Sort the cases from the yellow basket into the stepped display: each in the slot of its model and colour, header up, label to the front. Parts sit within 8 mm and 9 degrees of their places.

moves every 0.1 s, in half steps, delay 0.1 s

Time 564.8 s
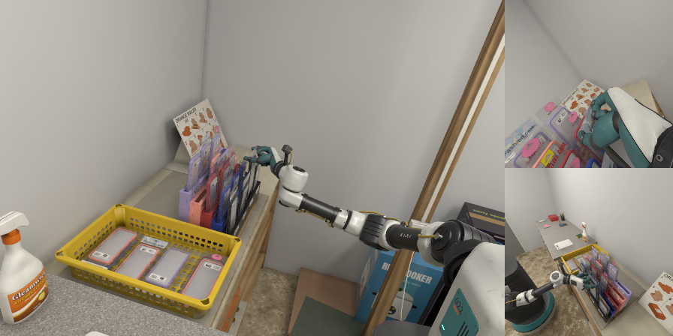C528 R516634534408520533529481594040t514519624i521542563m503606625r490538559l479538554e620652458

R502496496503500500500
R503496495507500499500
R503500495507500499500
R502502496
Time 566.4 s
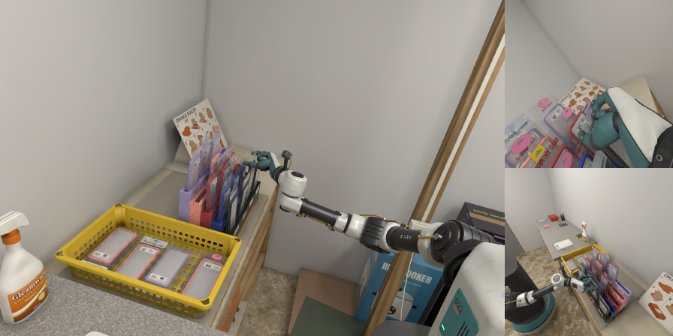C528 R517639535407519533530483594040t514519624i521542563m503606625r490538559l479538554e621654457

R504502507496500501500
R503504506
R503506506499500501500
R501506504497500500500
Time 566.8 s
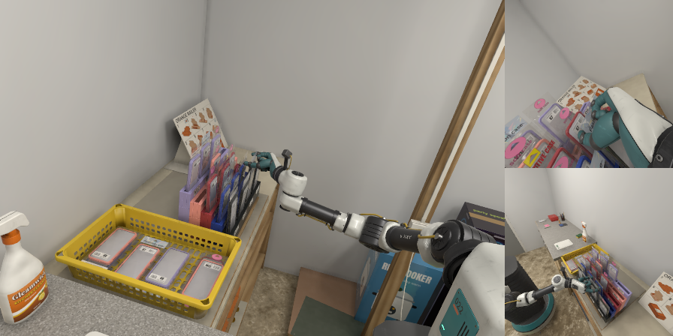C528 R517641537407520532530486594040t514519624i521542563m502606626r490538559l479538554e620654457

R503504500
R506506497
R507508496
R509506498
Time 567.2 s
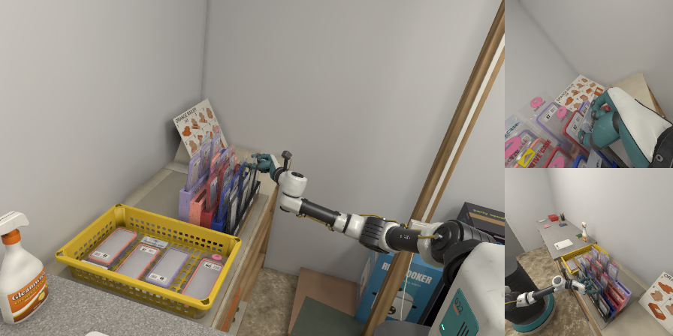C528 R518643538407520532529487595040t514519624i521542563m502606626r490538559l479538554e620654457

R509504495
R509504495
R509506495
R509506495
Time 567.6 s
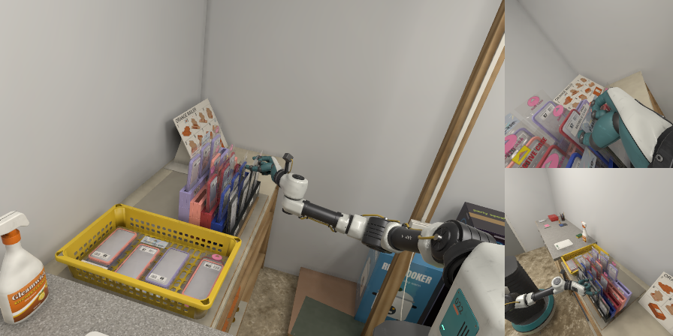C528 R519645537407520532530487595040t515519624i521542563m502606625r490538559l479538554e622654457

R506506495
R503506497
R500508497
R500508497
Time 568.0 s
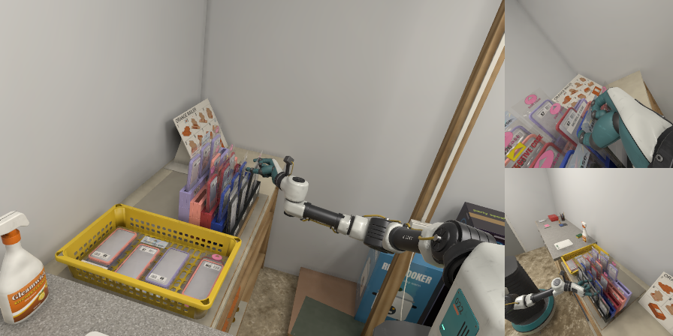C528 R520647537407520532530487595040t515519624i521542563m502606625r490538559l479538554e624654457

R499506499
R497506500
R496506498
R496506498
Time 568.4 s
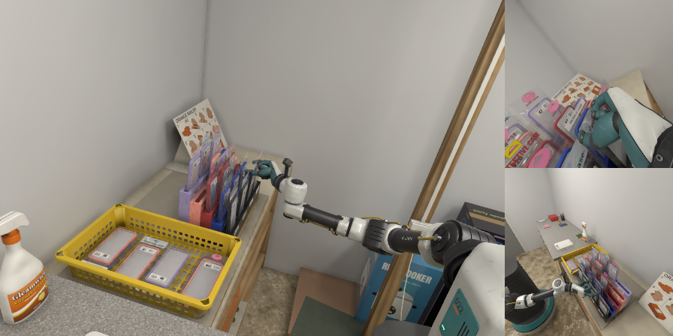C528 R519650537407520532530487595040t515519624i521542563m502606626r490538559l479538554e623655456

R496506498
R499504499
R500504497
R503504497
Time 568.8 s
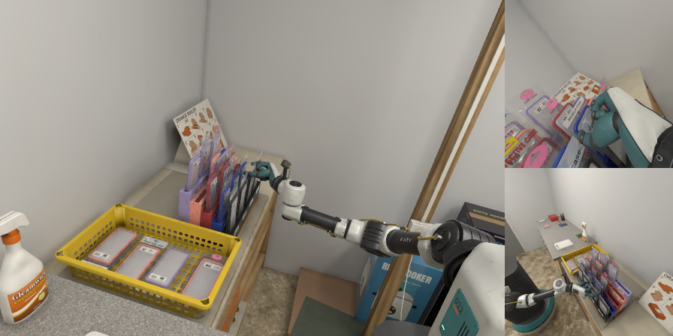C528 R518651538407520532529487595040t515519624i521542563m503606625r490538559l479538554e621656455

R501496499
hold
R500494497
hold
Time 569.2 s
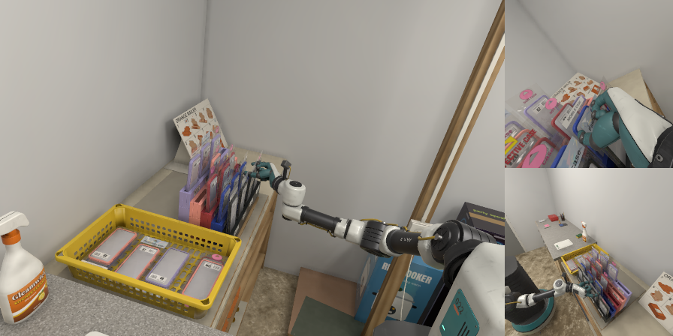C528 R519652538407520532529487595040t515519624i521542563m503606625r490538559l479538554e621656455

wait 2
Rt500496500m500503500
Rt501484500m500507499
Rt502484500m500509498
Rm500507498
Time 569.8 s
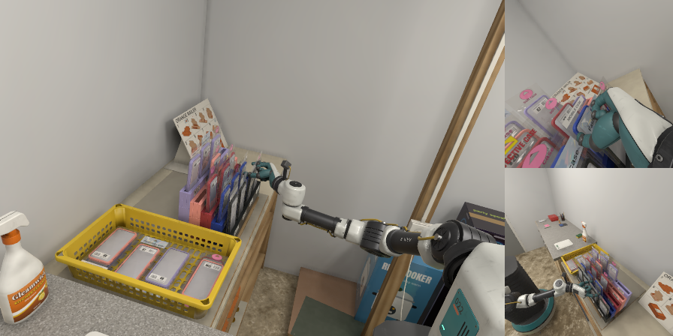C528 R518652538407520532530487595050t516511624i521542563m503611625r490538559l479538554e621656455

Rt500496500m500501500
Rt499503500m500497501
Rt498504500
Rt499504500
